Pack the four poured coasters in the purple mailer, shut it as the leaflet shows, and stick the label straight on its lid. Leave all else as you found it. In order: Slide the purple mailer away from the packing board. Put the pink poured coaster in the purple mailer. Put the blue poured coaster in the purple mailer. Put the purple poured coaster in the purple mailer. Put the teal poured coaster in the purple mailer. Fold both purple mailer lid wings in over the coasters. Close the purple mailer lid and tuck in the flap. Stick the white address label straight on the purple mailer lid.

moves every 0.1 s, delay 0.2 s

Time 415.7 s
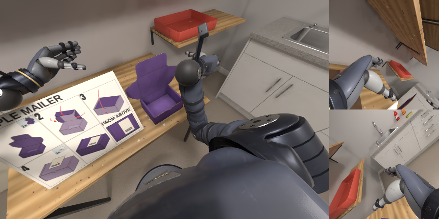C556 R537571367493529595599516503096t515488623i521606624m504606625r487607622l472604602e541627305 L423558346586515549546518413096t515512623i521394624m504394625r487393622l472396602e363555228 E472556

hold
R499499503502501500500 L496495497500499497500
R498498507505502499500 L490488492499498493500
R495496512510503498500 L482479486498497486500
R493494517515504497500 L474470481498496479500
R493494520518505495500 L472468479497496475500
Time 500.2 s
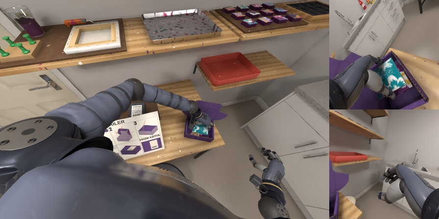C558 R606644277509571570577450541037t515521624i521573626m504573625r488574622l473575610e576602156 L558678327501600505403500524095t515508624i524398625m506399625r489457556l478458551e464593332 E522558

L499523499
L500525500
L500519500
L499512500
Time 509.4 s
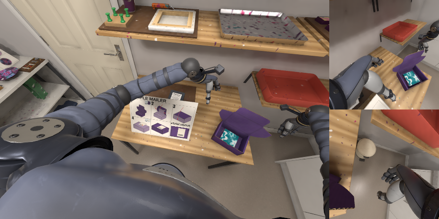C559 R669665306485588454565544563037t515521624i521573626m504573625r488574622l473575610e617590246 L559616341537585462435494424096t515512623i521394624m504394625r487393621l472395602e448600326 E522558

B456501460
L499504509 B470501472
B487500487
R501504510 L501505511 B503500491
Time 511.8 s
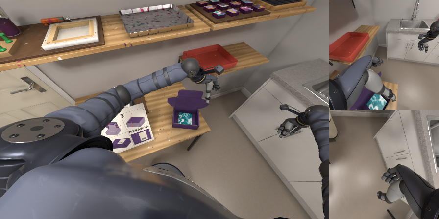C558 R670664309485588455565543563037t515521624i521573626m504573625r488574622l473575610e617589253 L559616343537585462435494424096t515512623i521394624m504394625r487393621l472395602e450600330 E522558

R478491512501497502500 L490502511499496503500t500489501i500512501m500512500r500513500l500509505
R469486516502495503500 L486502514499495504500t500488501i500511501r500513500
R461482519502494505500 L482502515499494504500t500488500i500512500m500512500r500512500l500509504
R457479522503493506500 L480502518499493504500t500489500i500511500m500512500r500513500l500510503
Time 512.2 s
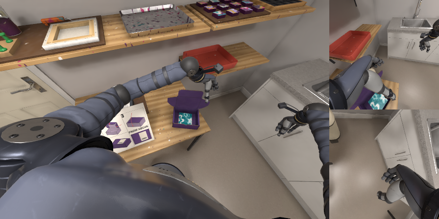C558 R664661312485588455562544565037t515521624i521573626m504573625r488574622l473575610e618590249 L556616346536586463439491422087t515505625i521403626m504402625r487402621l472401605e448599331 E522558

R455480522503493506500 L478504520498492505500t500488500i500512500m500512500r500513500l500510502
R455482522503493506500 L478505521498493505500t500487500i500511500m500512500r500512500l500512501
R456483523503492506500 L477506521498495504500t500489500i500512500m500512500l500512500
R456482523503492506500e496499510 L477507519499496504500t500491500i500505500m499505500r500505500l500505500
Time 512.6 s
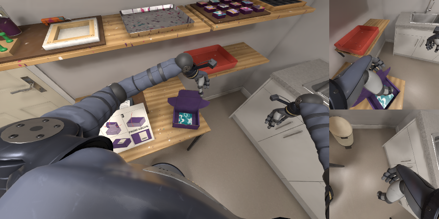C558 R645653322482589458551545573037t515521624i521573626m504573625r488574622l473575610e618592248 L548618355533587464448485416058t515490624i521417626m505417625r487419621l472414609e443598332 E522558

R455482523503492506500e495498512 L475508519499496504500t500498500i500505500m499505500r500504500l500504500
R455483523503493506500 L475509518498496504500t500497500m500502500
R456483523502493506500 L475510517498496504500t500496499i500505499m500503499
R456483523502493506500 L475513514498496504500t500498500i500501500m500501500
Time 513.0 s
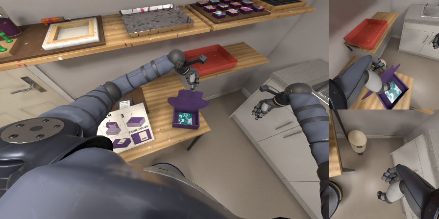C558 R625645332480589460538545581037t515521624i521573626m504573625r488574622l473575610e616592253 L537621363531588464455481413040t515481625i521426626m504426625r487426621l472423609e437596332 E522558

R455484524502494505500 L475516511498496504500
R455488524502494505500 L475518508497496505500
R454491524502494505500 L476519506496496505500
R454496524502494504500 L477521505496496505500
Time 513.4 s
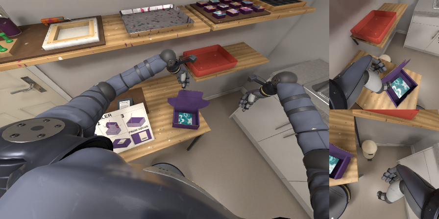C558 R603637344476589460524545586037t515521624i521573626m504573625r488574622l473575610e609592263 L525629370527589463463474411036t515479624i521428626m504428625r487427621l472424609e431597331 E522558

R454501525502495504500 L479522504496496506500
R455506525502495504500 L482523502496496506500e494500499
R456510525502494504500 L486523500496496506500
R459515523502493505500 L490521500496497505500
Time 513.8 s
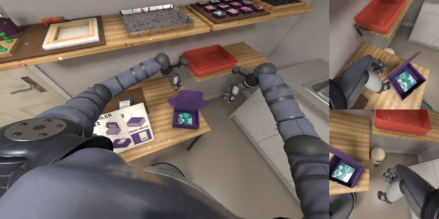C558 R585637354474588461515544588037t515521624i521573626m504573625r488574622l473575610e599593273 L516637371522588459470466411036t515479624i521428626m504428625r487427621l472424609e427597329 E522558

R465519520503493505500 L492519500497498504500
R478522512503495504500 L496516500499498502500
R491520504502497503500 L499513500499498501500
R499512500 L500507499
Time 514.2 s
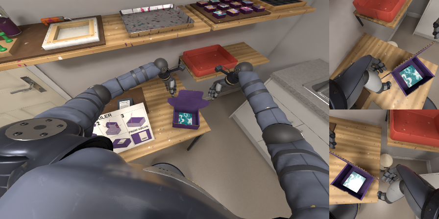C558 R569644363472588460503542591037t515521624i521573626m504573625r488574622l473575610e588594281 L512646371518588455476460412036t515479624i521428626m504428625r487427621l472424609e428599328 E522558

L501502499500500501500
R500500500
hold
hold
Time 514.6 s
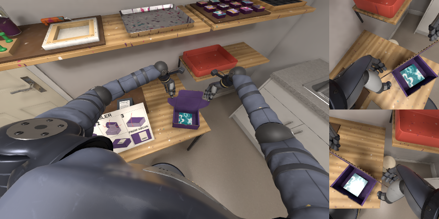C558 R567649364471587461501541591037t515521624i521573626m504573625r488574622l473575610e587594281 L511649371518587455478459412036t515479624i521428626m504428625r487427621l472424609e428599328 E522558

hold
R500506499500499500500t500505500i500494500m500495500r500494500l500497500 L500506500t500495500i500506500m500505500r500505500l500505500
R501513499 L500512500
R500518500500500500500i500494500m500495500r500494499l500497500 L500518499t500495500i500506500m500505500r500505500l500505500
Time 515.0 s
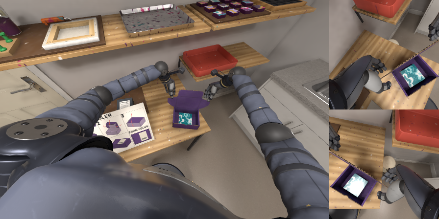C558 R567649364471588461501541591037t515521624i521573626m504573625r488573622l473575610e587595281 L512649371518588455478459411036t515479624i521428626m504428625r487427621l472425609e428600328 E522558

R500520501t500503500i500494500m500495500r500494499l500496500 L500520500t500495500i500506500m500505500r500505500l500505500
R500516500t500503500i500494500m500495500r500494500 L500516500i500506500m500505500r500505500l500505500
R500510500i500494500m500495500l500496500 L500510500t500496500i500506500m500506500r500505500l500505500
R500505500t500503501i500494500m500495500r500495500l500495500 L500505499t500496500i500506500m500506500r500505500l501505500
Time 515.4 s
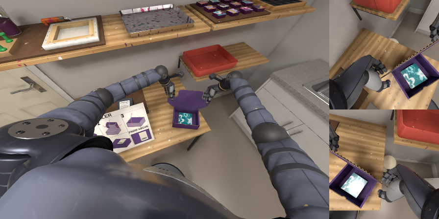C558 R567657364471587461500541591022t515526624i521563626m504565625r488564621l473570610e584596282 L511657371518587455478459412020t515471625i521437626m504436626r487435622l472433609e430602326 E522558

Rt500503500i500493499m500495500r500495500l500494500 Lt500496500i500506500m500506500r500505500l501505500
Rt500505500i500493499m500495500r500495500l500494499 Lt499495500i500507500m500506500r500505500l500505500
Rt500506500i500499500m500495500r500495500l500494499 Lt499495500i500507500m500506500r500505500l500505500
Ri500501500m500495500r500495500l500494500 Lt500495500m500506500r500505500l500505500
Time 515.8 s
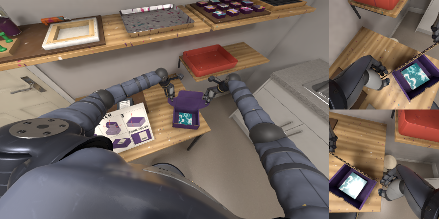C558 R567659364471587461500541591012t515530624i521556625m504559625r488558622l473563609e583596282 L511659371518587455478459412007t515467625i521445626m504443626r487441622l473439609e430603326 E522558

Rt500505500m500495500r500495500 Lt501494498i500505498m500501499r500509500l500509500
Rt500506500m500499500r500496500l500495500 Lt502483494i499510496m501503498r500508500l500508500
Rt500502500i500499500m500499500r500497500l500494500 Lt503474488i499515493m501505496
Rt501510496i499494498m501496498r500497500l500495500 Lt503473488i498517492m501507496r501505498
